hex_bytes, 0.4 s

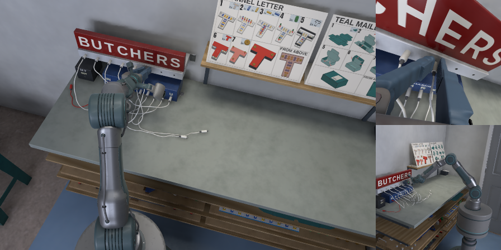R -119 1080 1054, 36 38 85, 93 -18 -32, 10. Base. Camera 1255, 6 82 57, 100 -7 0

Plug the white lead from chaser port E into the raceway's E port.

8157F4845800800800FFF800800800
